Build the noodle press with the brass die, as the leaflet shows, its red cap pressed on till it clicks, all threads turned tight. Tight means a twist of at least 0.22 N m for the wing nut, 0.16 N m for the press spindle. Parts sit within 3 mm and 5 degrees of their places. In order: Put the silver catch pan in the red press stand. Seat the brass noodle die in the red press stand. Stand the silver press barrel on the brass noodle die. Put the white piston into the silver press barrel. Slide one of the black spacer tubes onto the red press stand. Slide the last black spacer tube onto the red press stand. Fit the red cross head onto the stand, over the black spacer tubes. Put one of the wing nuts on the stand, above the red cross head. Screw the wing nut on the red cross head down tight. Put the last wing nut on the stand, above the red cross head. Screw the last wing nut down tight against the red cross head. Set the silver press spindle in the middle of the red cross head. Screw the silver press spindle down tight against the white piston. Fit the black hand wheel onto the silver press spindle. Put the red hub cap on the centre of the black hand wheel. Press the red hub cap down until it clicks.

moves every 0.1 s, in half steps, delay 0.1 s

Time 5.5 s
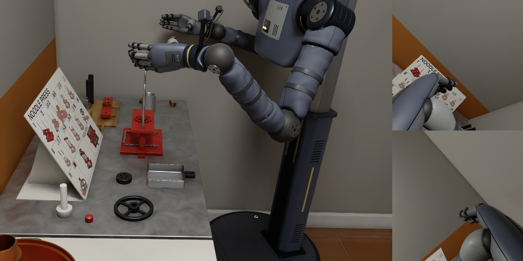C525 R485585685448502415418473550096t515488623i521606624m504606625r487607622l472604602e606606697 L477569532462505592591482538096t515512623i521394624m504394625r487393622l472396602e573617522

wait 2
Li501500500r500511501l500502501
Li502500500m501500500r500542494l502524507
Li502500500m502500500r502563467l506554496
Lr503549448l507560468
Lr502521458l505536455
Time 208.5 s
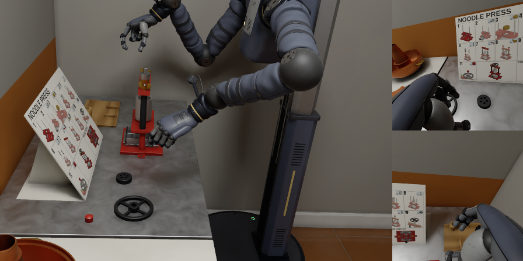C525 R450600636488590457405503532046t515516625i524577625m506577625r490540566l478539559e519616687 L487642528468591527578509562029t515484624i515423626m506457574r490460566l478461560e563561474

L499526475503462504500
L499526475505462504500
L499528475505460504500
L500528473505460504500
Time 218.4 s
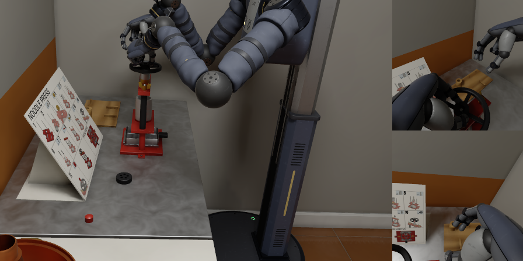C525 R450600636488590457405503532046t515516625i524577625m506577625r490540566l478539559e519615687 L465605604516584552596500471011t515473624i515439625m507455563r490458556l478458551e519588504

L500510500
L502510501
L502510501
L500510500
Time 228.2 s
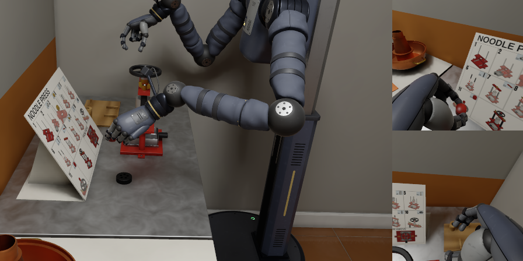C525 R450600636488590457405503532046t515516625i524577625m506577625r490540566l478539559e519616687 L453634525449578537559501581008t515471624i515439625m507455563r490458556l478458551e564597490

L513442587502516501500e472504507
L514444589500516500500e467510513
L515446592500518500500
L515450592500518500500
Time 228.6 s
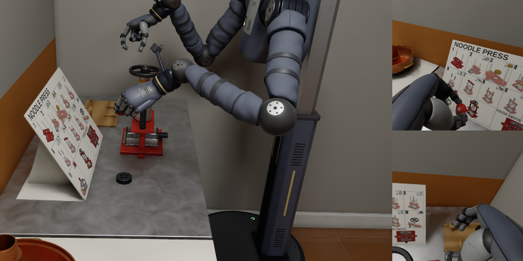C525 R450600636488590457405503532046t515516625i524577625m506577625r490540566l478539559e519616687 L456622544453578543568500574008t515471624i515439625m507455563r490457556l478458551e558598492

L515456592500518500500
L514458594500518500500
L515462596500518500500e441522543
L516464599500518500500
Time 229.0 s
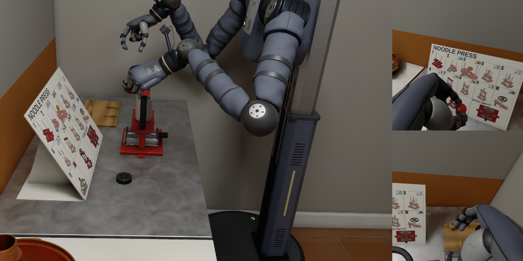C525 R450600636488590457405503532046t515516625i524577625m506577625r490540566l478539559e519615687 L460612564459578548577501564008t515471624i515439625m507455563r490457556l478458551e549603499

L515464596501520498500
L515466592503518499500
L514470585502516501500
L512474575500514500500e450506551
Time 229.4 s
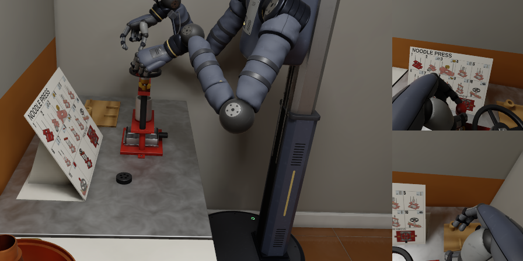C525 R450600636488590457405503532046t515516625i524577625m506577625r490540566l478539559e519616687 L464604585466578554585500553008t515471624i515439625m507455563r490457556l478458551e536607511

L511476568500514500500e453500546
L510486556500512500500e468502538
L507504541500508500500e487504527
L504510524
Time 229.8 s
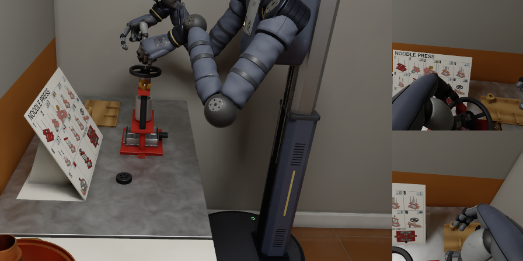C525 R450600636488590457405503532046t515516625i524577625m506577625r490540566l478539559e519616687 L466599600472577556590500545008t515471624i515439625m507455563r490457556l478458551e527609521

L504508511501502498500
hold
hold
hold
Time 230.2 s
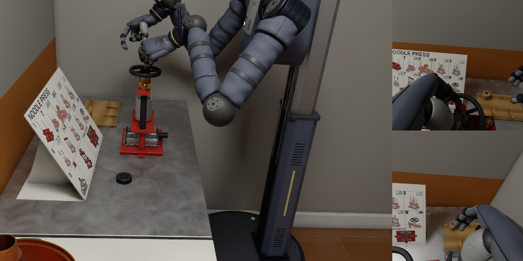C525 R450600636488590457405503532046t515516625i524577625m506577625r490540566l478539559e519616687 L467601603473578557590500543008t515471624i515439625m507455563r490457556l478458551e526609523

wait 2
L496500500
L491502500
L493506501
L497508501
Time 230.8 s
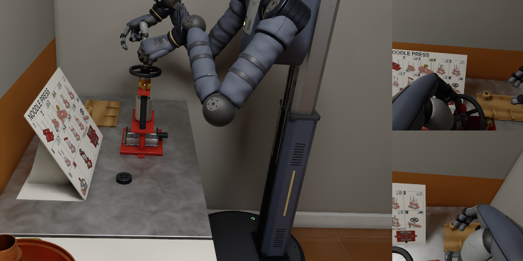C525 R450600636488590457405503532046t515516625i524577625m506577625r490540566l478539559e519616687 L466601603473578557590500543008t515471624i515439625m507455563r490457556l478458551e526609523

L500510500
L502510501
L502510501
L500510500
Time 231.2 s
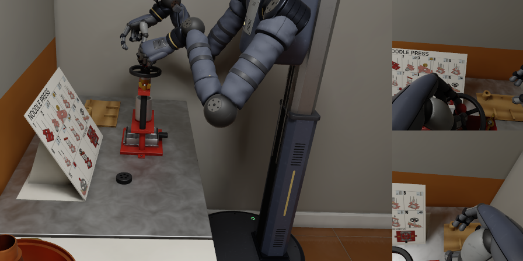C525 R450600636488590457405503532046t515516625i524577625m506577625r490540566l478539559e519616687 L466603603473578557590500543008t515471624i515439625m507455563r490457556l478458551e527610523

hold
hold
hold
Lt501492498i501508498
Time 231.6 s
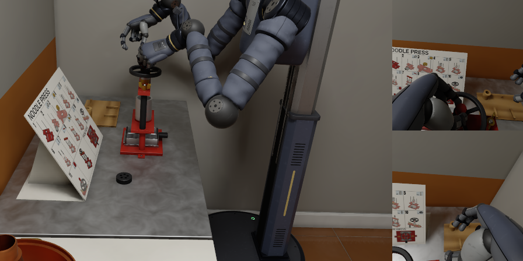C525 R450600636488590457405503532046t515516625i524577625m506577625r490540566l478539559e519616687 L466604603473578557590500543008t515471624i515439625m507455563r490457556l478458551e528610523

Lt500501500i500501500
Lt500502500i500499500
Lt500503500i500498500
Lt500503500i500496500
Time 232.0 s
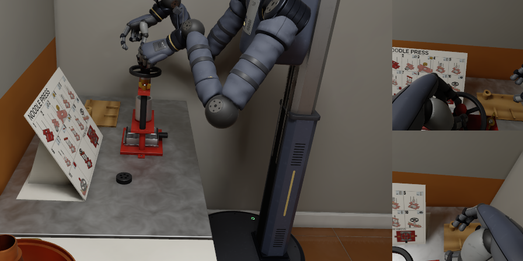C525 R450600636488590457405503532046t515516625i524577625m506577625r490540566l478539559e519616687 L466604603473578557590500543012t515473624i515438626m507455563r490457556l478458551e528610523

Lt500506500i499491500m500500502r500501502l500501501
Lt500504500m500503504r500504504l501503503
Li500495499m500501507r500501505l501502505
Lm500500506r500501503l500501503
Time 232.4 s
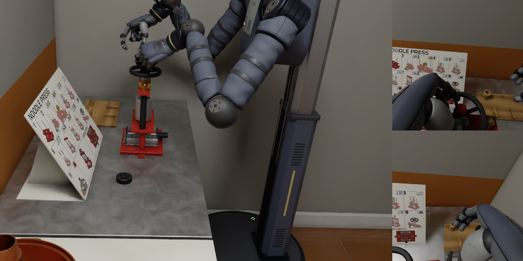C525 R450600636488590457405503532046t515516625i524577625m506577625r490540566l478539559e519616687 L466604603473578557590500543020t515478624i515429626m507457566r490459559l479461553e528610523

Lm500499506r500499504l500500502
L500496500m500500505l500500502
L502488501m500500502r500499503
L502478501m500500502r500500502l501500502
